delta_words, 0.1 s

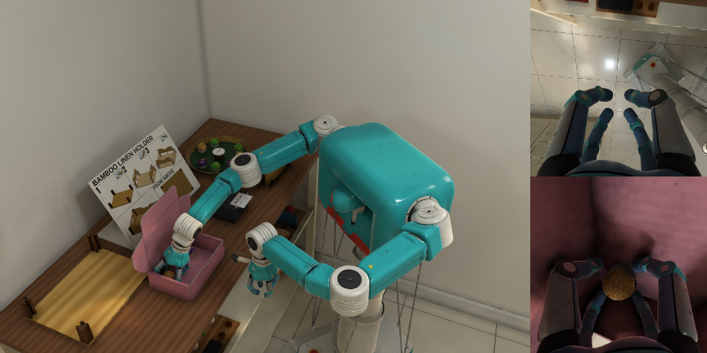R -337 1235 1106, -38 92 -11, 46 8 -88, 56, tips 0 -35 123, 32 0 122, 0 35 123, -34 0 123. L -24 1162 985, 0 100 0, -43 0 90, 26, tips 0 20 123, 19 0 123, 0 -19 123, -19 0 123. Base. Camera 1261, -1 60 80, 100 2 0

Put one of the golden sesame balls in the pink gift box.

R right 1 away 1 tipaway 0 open 1t500500500i508500502m500501500r499500500 L right 0 open 1t500500501i501500500m500499500r499500500 B500500500
